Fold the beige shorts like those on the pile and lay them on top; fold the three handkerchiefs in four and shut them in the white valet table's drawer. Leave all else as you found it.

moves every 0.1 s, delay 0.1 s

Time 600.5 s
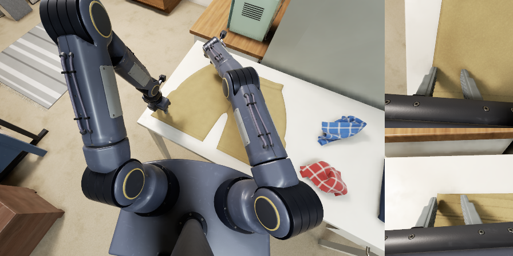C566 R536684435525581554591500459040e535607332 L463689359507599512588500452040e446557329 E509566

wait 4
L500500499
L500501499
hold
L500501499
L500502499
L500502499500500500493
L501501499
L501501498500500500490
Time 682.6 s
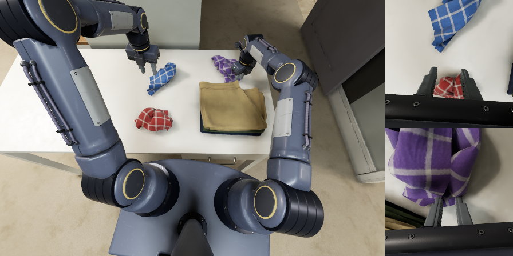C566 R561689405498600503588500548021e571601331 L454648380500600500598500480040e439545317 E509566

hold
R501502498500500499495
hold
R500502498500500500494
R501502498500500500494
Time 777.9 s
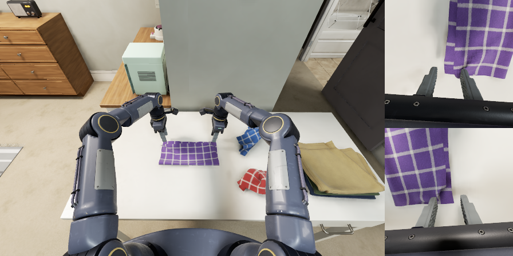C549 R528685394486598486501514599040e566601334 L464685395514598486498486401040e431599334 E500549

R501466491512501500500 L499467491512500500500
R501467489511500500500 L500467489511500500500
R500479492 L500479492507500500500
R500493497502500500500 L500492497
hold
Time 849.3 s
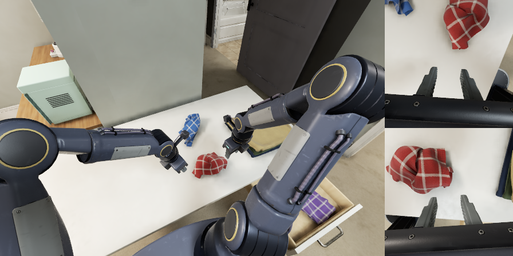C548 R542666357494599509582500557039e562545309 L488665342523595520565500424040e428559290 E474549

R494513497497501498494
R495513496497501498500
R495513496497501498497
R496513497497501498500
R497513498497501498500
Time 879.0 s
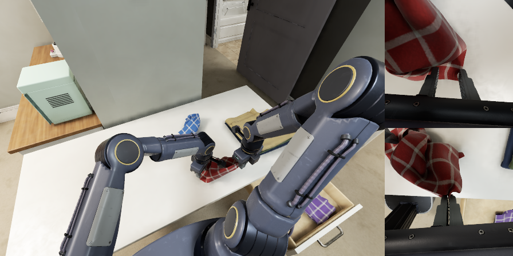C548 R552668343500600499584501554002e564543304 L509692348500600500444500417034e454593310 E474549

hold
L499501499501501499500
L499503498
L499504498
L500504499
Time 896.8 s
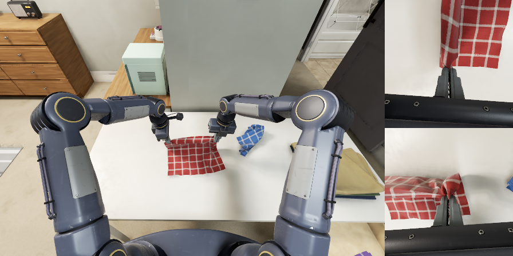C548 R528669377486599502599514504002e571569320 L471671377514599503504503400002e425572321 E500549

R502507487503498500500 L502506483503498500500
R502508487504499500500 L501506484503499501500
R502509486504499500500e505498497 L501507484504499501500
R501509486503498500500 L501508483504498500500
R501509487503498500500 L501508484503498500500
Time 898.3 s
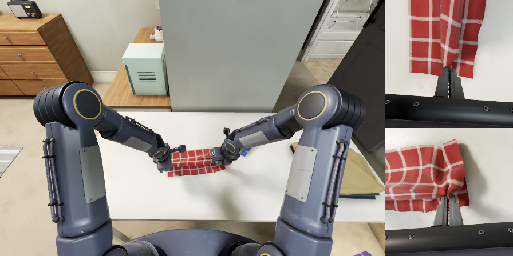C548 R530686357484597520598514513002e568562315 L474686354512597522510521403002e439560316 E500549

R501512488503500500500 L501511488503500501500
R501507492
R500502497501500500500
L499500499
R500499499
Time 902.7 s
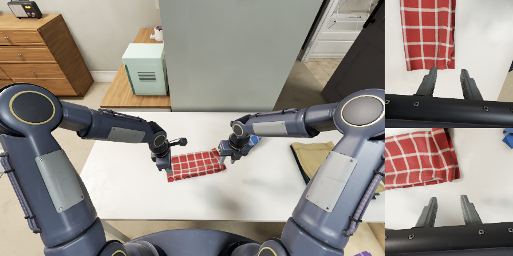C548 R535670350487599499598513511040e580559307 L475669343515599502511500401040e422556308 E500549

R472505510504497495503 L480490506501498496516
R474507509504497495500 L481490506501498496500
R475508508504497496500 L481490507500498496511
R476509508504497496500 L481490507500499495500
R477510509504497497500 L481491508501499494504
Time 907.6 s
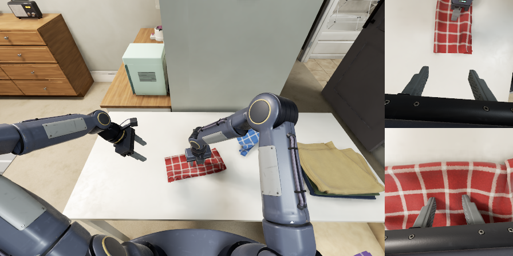C548 R506694362498600509598500521045e548576327 L450657355549587508516500401069e393563290 E500549

hold
R501502499500500500495
hold
R500503499500500500495
hold
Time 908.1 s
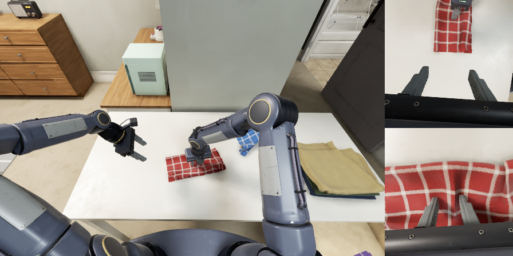C548 R506694362498600508598500521035e548576327 L450657355549587508516500401069e393563290 E500549

R500503499500500500494
hold
R501502499500500501496
hold
R501503498501500500497
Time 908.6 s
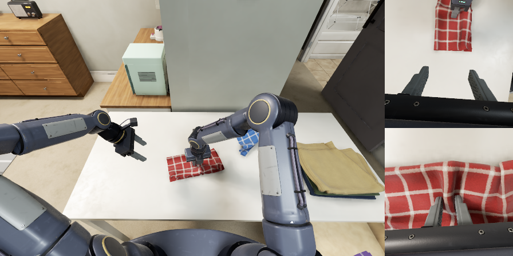C548 R505694362498600508598500521021e548576327 L450657355549587508516500401069e393563290 E500549

hold
R500503498500500500497
hold
R501503499500500500492
R500503499500500500492
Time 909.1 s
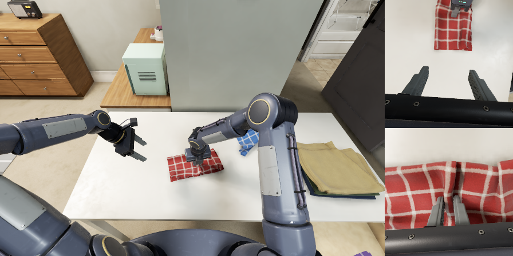C548 R505694362498600509598500521015e548576327 L450657355549587508516500401069e393563290 E500549

R499503499500500500494
R499502499500500501494
R500503498500500501494
hold
R500502498500500500495
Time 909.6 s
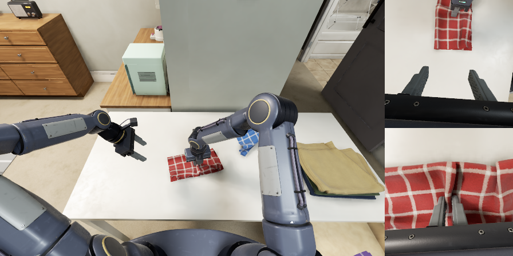C548 R505694362498600509598500521010e548576327 L450657355549587508516500401069e393563290 E500549

R500503499500500500495
R500503499500500500495
hold
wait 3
R500493498
R500484498
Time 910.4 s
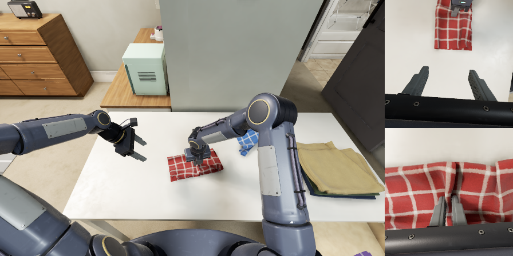C548 R505694362498600509598500521010e548576327 L450657355549587508516500401069e393563290 E500549

R500478499
R501477498
R501477498
R502477499
R501477499499501501500
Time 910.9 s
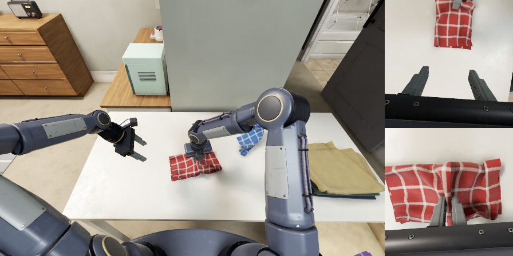C548 R505683361498600509598500521010e550570323 L450657355549587508516500401069e393563290 E500549

R502477499499502500500
R502478499500503500500
R501477498500503500500
R502477497500503500500
R503477498500503500500
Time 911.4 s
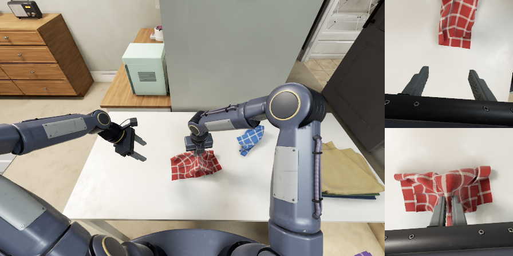C548 R506671361498600508599500517010e553563319 L450657355549587508516500401069e393563290 E500549

R503479497500503500500
R503478497
R504478497500502500500e508492492
R504478497500503500500e508492492
R504478497500503500500
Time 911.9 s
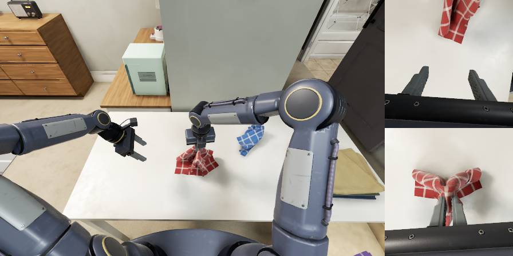C548 R507660360498600508599500512010e557557313 L450657355549587508516500401069e393563290 E500549

R503478496500503500500
R503478496500503500500
R504479497500502500500
R503486498500501500500
hold
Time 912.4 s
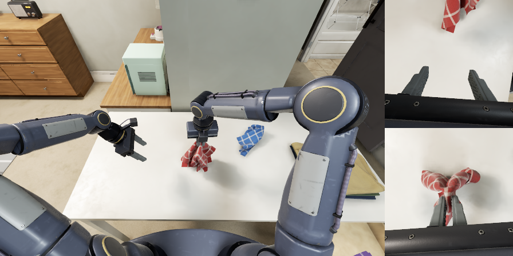C548 R508649359499600509600500508010e559552308 L450657355549587508516500401069e393563290 E500549

hold
hold
hold
hold
hold
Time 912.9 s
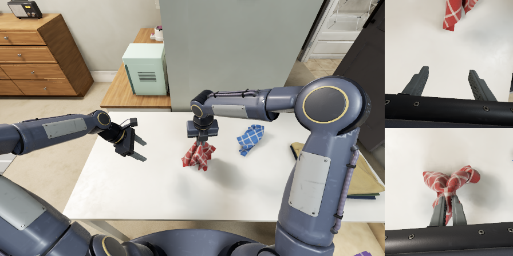C548 R508648359499600508600500507010e560552307 L450657355549587508516500401069e393563290 E500549

hold
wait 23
R499488505499501500500
R497477512
R495474515498501500500
R495476515498501500500
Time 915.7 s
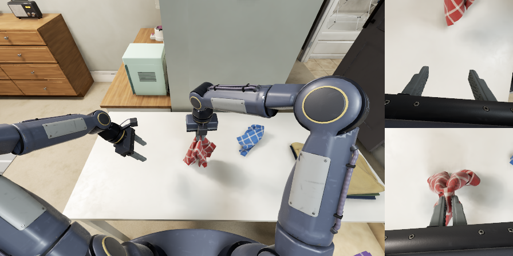C548 R508642362499600507600501506010e559552307 L450657355549587508516500401069e393563290 E500549

R495478517498502500500
R496480517
R496484517498501499500
R496486517498501499500
R496489518498501500500
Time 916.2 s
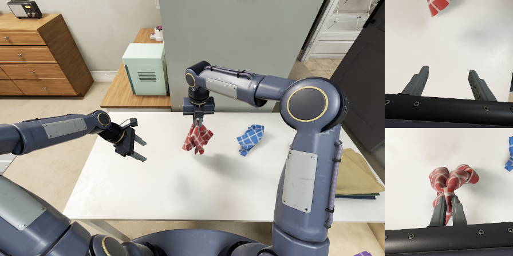C548 R505632371500600503600500504010e555555311 L450657355549587508516500401069e393563290 E500549

R496491519499501500500
R497495519499502500500
R497497521499501500500
R497499524
R496501527
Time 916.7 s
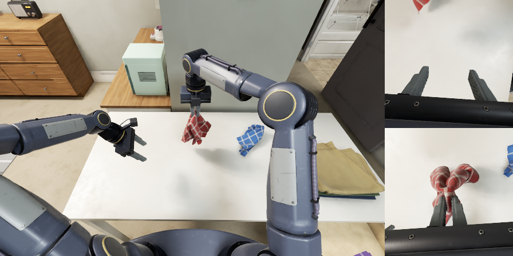C548 R503629382500600500600500502010e548562317 L450657355549587508516500401069e393563290 E500549

R496503528
R496505525
R497507515500501500500
R499509505499501500500
R500512495498501500500
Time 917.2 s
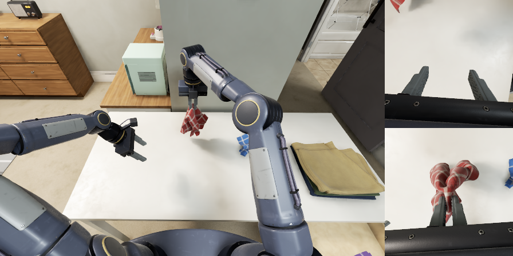C548 R500632394500600499600500501010e538574325 L450657354549587508516500401069e394563289 E500549

R500517488497501500500
R500521483496502500500
R500522481496502500500e511500501
R500521481497501500500
R500520481498501500500
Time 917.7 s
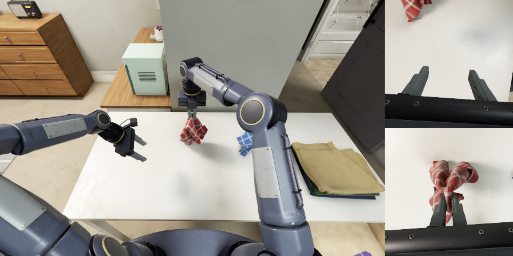C548 R500641389500600494600500499010e541575326 L450657354549587508516500401069e393563290 E500549

R500517481
R500516480
R500516479
R501515479
R501514480
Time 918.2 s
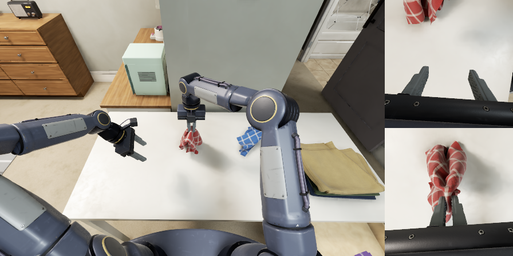C548 R499652378500600492600500498010e546571324 L450657355549587508516500401069e393563290 E500549

R501514479
R500514478
R500513478
R500512478
R500511478
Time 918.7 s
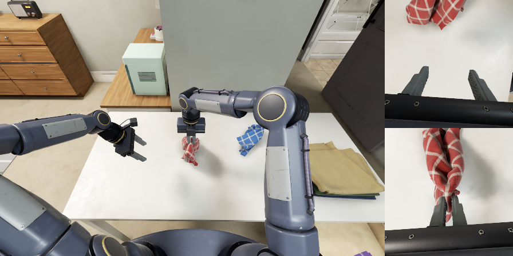C548 R499660367500600492600500498010e549567322 L450657355549587508516500401069e393563290 E500549

R500511477
R501511477
R501511477
R501510477
R501510476499500500500e503499499
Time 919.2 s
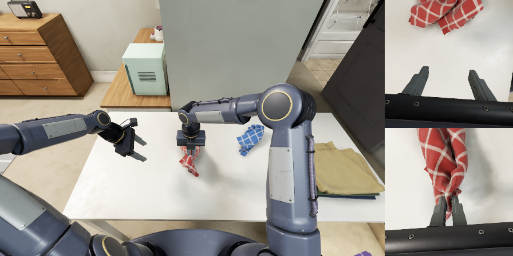C548 R499666355500600492600500498010e549564319 L450657355549587508516500401069e393563290 E500549

R500509476
R501509476
R500507476
R500506476
R501505475
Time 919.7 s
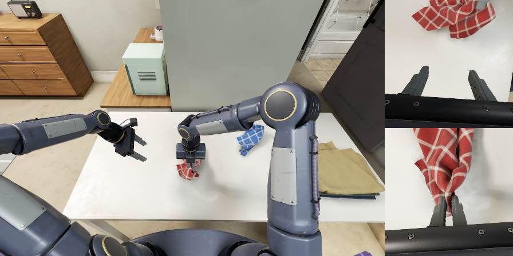C548 R498671343500600491600500498010e550562318 L450657355549587508516500401069e393563290 E500549

R501505474
R501504475
R500503475
R501503476
R501502485
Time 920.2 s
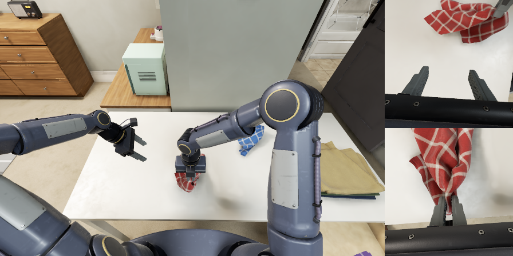C548 R498673331500600491600500498010e548558314 L450657355549587508516500401069e393563290 E500549

R501500494
hold
hold
R503506499502500501500
R506512498505500501500
R507515497506500500500
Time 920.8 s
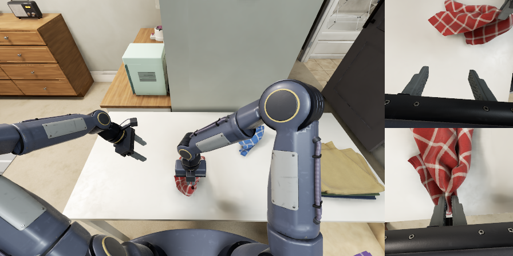C548 R498674328500600491600500498010e547557314 L450657355549587508516500401069e393563290 E500549

R508515497506499500500
R508515498
R508515499502500500500
R509515499
R509513499501500500510
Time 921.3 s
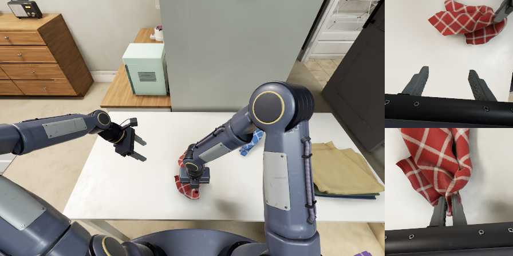C548 R502683327500600500600500499010e542558314 L450657355549587508516500401069e393563290 E500549

R506507499500500500509e501506505
R502502500e503503504
Re502501502
R501500499501500500510
hold
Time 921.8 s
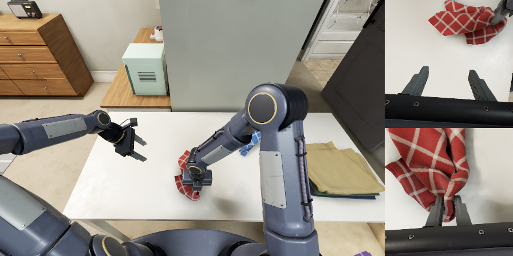C548 R504687327500600500600500499019e541560316 L450657355549587508516500401069e393563290 E500549

hold
hold
hold
hold
R500499499500500500507
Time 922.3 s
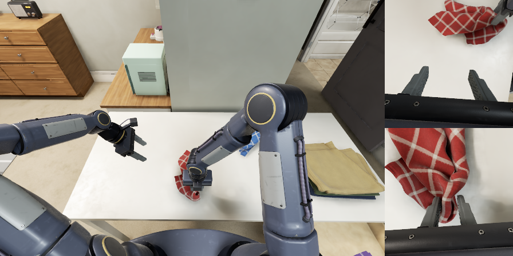C548 R504687327500600501600500499029e540560315 L450657355549587508516500401069e393563290 E500549

hold
R501499499500500501505
R501498499
R501495499500500500500
R501490499
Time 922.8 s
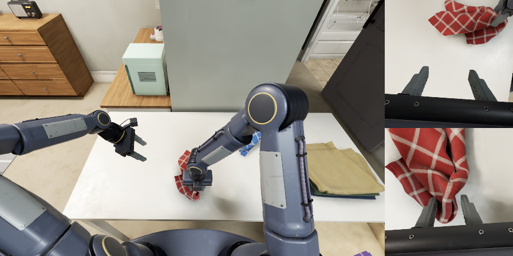C548 R504687327499600500600501499041e541560315 L450657355549587508516500401069e393563290 E500549

R501485499
R501479499
R502475500500499500503
R505473504501497500500
R509473508501494500506
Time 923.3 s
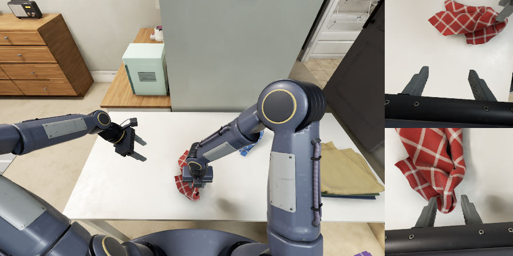C548 R504679327500600500600500499041e546555311 L450657355549587508516500401069e393563290 E500549

R514476512502491500500
R518479516503488501511
R520483518504486501500
R521485519504485500505
R522486520504484500500
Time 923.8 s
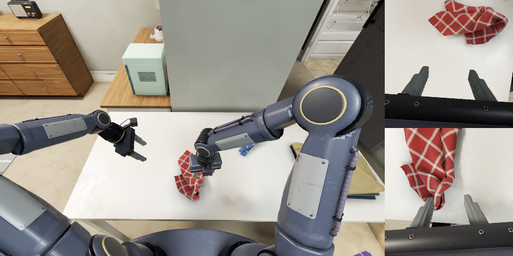C548 R511667333499600504599501514052e559550305 L450657355549587508516500401069e393563290 E500549

R523487520504484501505
R523487521504484502500
R523488522504484502505
R522490521504484502500
R521491519503485502503
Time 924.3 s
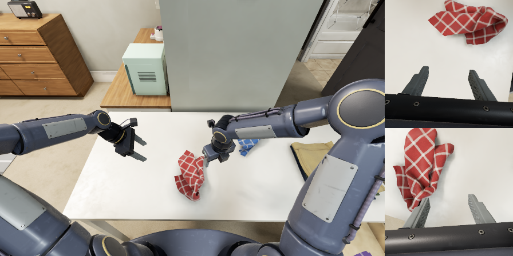C548 R523659346494599511589501545067e572549300 L450657355549587508516500401069e393563290 E500549

R519492517503487502500
R517493515503489501500e518507498
R510496508502493500500e511505500
hold
hold
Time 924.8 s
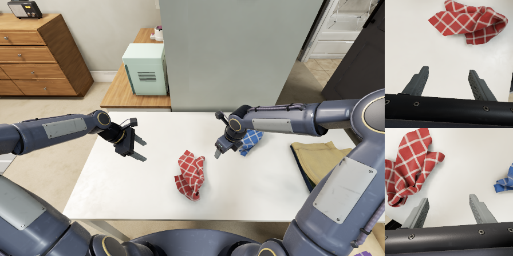C548 R532656354489598514577500563070e581552298 L450657355549587508516500401069e393563290 E500549

hold
hold
hold
R494500504500493500497 L500500498500500502500
R489501509499485499495 L500500497499499504497
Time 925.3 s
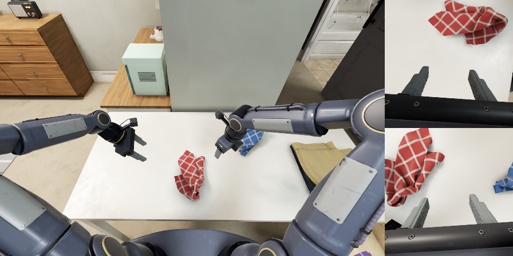C548 R532656354489598514577500564070e581552298 L450657355549587508516500401069e393563290 E500549

R487502512499482499500 L500500496499499505500
R487502511500482499497 L500501495499499505500
R487503510500482498500 L500501495499499505497
R486504509500482498496 L500501495499498505495
R486505510500481498500 L501501495499498505500
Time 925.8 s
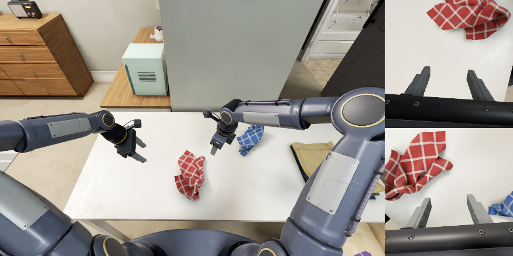C548 R525657360488599508552499585058e580558306 L449658353541591507518500402061e397560290 E500549

R487505510500481498500 L501502495499499505497
R487506509499482499500 L501502495499499505500
R487507508499482499494 L501502495499499505500
R487508508500482498500 L501502494499499505500
R487508508500482498500 L502502494499499505496
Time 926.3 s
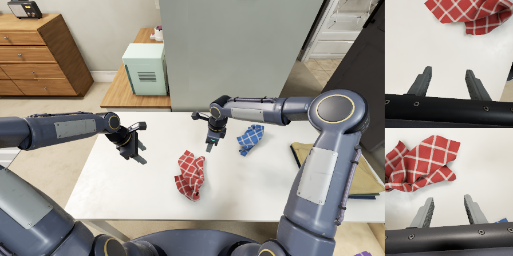C548 R518661365488599503524500597052e576566315 L450659351533594507520500402058e401557291 E500549

R487508507500482498500 L501503494499499505500
R487509507500481499494 L501503494499499505497
R487509506500481499500 L502502494499499505500
R487509506500482499500 L502502494499499505500
R486509506500482498500 L502503493499499504500
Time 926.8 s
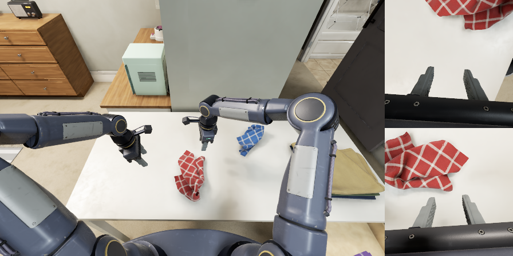C548 R511666370491600499486500599046e570574323 L451661348523597505522500402051e405554292 E500549

R486511506501482498495e487519513 L503503493500499503496
R485512507501482498500 L504503493500500501500
R485514507502482498500 L505504492
R484516506502482499500 L506505492
R485517505502482499495 L506505492500500500495
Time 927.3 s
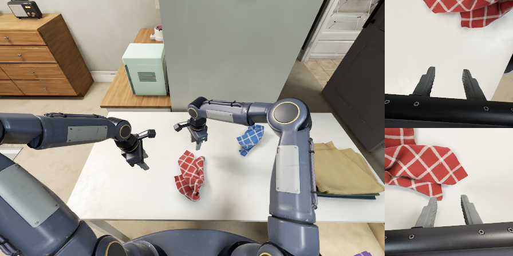C548 R503672373495600498457500590041e563583329 L452663345520598505523500403047e407553293 E500549

R486518505502482498500 L506504492
R487520504501482498500 L507505492
R490521502501482499500 L506505492
R493522501501482499500 L506505493
R495525500502482499500 L506504494
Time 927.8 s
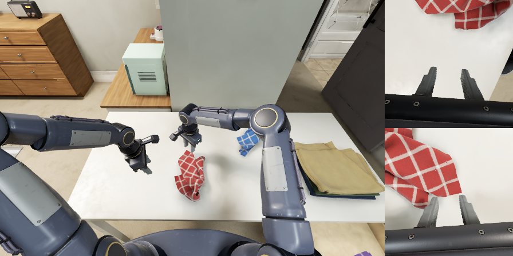C548 R496684376499600499428500569036e555592333 L455666341520598505523500403042e409553294 E500549

R497525499501484500497 L506504494
R499516499500491500500
R500506499500497500500 L502500498
hold
hold
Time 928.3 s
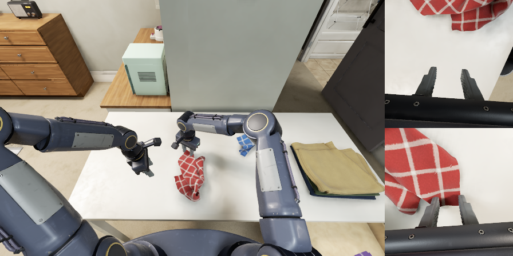C548 R495692376500600499416500554033e552599335 L457667339520598505523500403042e410553295 E500549

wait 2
R501500500
R502501500501500500500
R502503500
R501503500
R501504499
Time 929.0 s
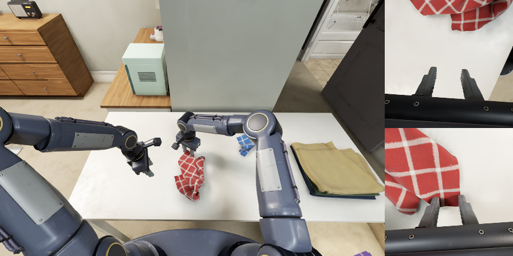C548 R495693377500600500416500554033e552599335 L457667339520598505523500403042e410553295 E500549

R501504499
R501504499
R500504499
R500499499
hold
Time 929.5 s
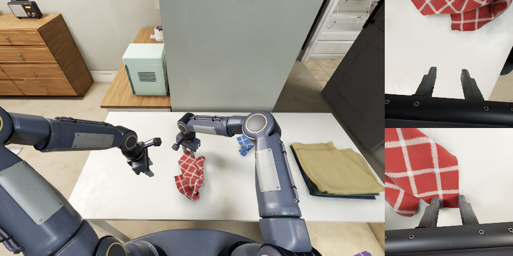C548 R495695377500600500416500554033e551600336 L457667339520598505523500403042e410553295 E500549

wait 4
R501500499
R501501499
R501502499
hold
R500503499
hold
R501502499501500501496
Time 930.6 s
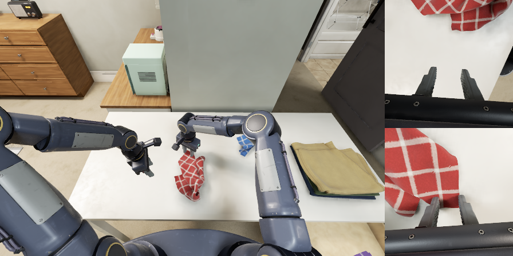C548 R495695377500600500416500554033e551600336 L457667339520598505523500403042e410553295 E500549

hold
hold
hold
R500503499500500500496
R500502499
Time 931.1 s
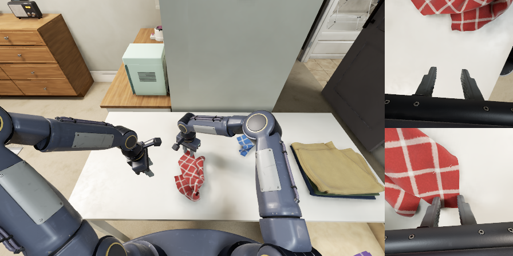C548 R495695377500600500416500554029e552600336 L457667339520598505523500403042e410553295 E500549

hold
hold
R500502499500500501495
hold
hold
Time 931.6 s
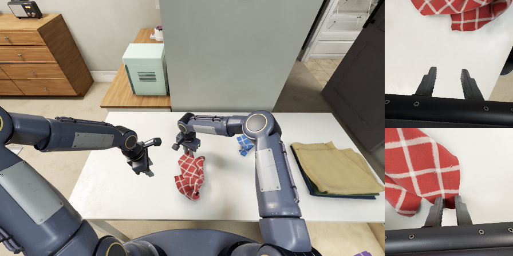C548 R495695377500600500416500554020e551600336 L457667339520598505523500403042e410553295 E500549

hold
R500503499501500500496
R500502499
hold
hold
R500502499500500501496
